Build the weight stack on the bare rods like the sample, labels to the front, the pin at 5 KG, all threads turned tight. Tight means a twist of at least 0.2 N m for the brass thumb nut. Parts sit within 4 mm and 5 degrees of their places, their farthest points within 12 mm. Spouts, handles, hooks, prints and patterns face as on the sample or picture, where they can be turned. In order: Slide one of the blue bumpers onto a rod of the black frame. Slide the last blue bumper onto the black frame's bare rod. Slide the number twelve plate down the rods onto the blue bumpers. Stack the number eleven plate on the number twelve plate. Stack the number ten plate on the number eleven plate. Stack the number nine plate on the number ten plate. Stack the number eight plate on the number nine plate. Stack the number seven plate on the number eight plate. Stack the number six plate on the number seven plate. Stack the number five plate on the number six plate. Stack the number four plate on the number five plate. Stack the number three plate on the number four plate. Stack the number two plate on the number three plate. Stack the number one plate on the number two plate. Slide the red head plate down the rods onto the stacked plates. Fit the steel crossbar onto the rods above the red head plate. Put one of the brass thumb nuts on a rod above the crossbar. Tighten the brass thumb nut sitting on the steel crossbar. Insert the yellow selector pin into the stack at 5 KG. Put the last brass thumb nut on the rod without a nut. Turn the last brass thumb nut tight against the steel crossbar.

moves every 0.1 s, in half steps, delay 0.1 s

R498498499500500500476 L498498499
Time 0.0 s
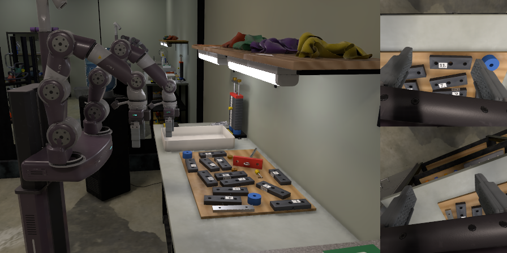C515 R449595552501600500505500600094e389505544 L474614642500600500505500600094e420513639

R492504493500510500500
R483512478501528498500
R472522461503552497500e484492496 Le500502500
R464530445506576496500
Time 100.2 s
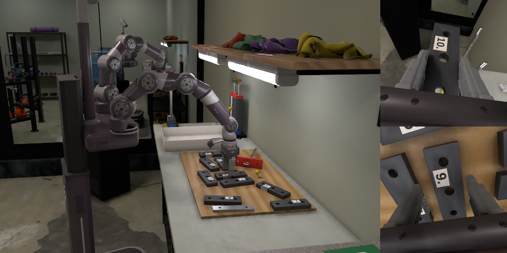C515 R544652616501600500479500598070e493548614 L447558827490551585599500512050e410508727

hold
R500500496
hold
hold
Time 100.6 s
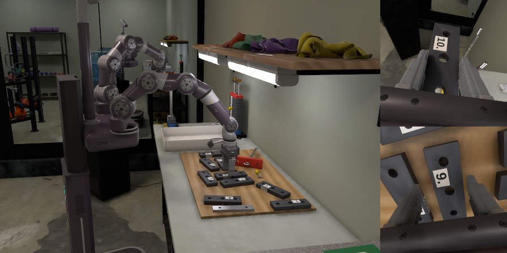C515 R544652615501600500479500598070e493548613 L447558828490551585599500512050e410508727

hold
R496510505500498500500 L513492511
R494522510 L529494529
R494530509500498500500 L551498550
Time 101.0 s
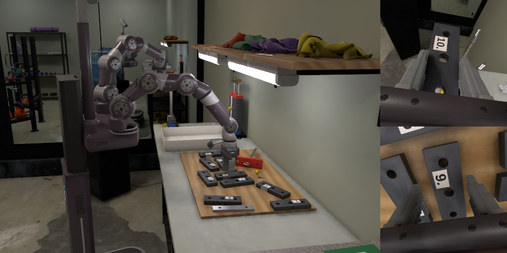C515 R544655617500600500478500598070e494550614 L450558831490551585599501512050e413510730

R497526501 L568498566
R499516497 L574498573503500499500
R499504497 L570498569503500499500
L548510547
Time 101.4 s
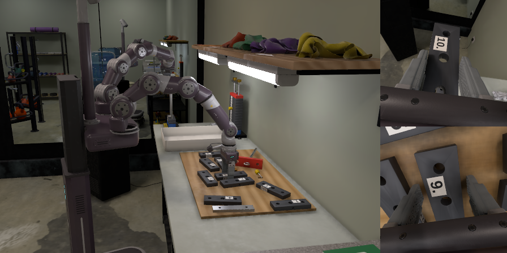C515 R544659617500600500478500598070e495552615 L465559846489553584599501513050e426524745

L527522524
L510526506
L503522497
L500514494
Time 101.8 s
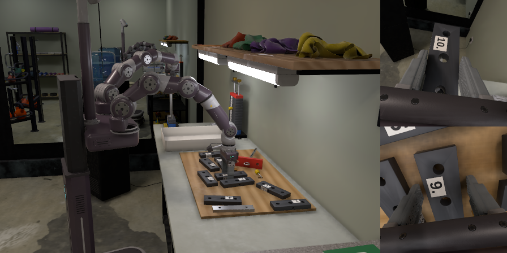C515 R544659617501600500478500598070e494552614 L468566851489552585599500512050e429531749

hold
hold
hold
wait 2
L498490493
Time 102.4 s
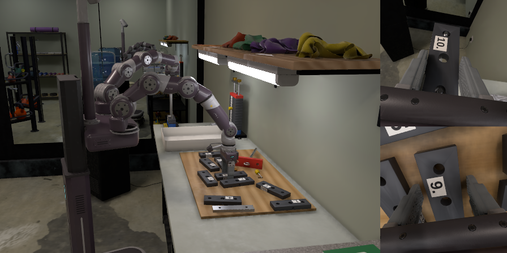C515 R544659617501600500478500598070e494552614 L468567850489552585599500512050e429531749

L499488491504500500500
hold
hold
L496492494502500501500
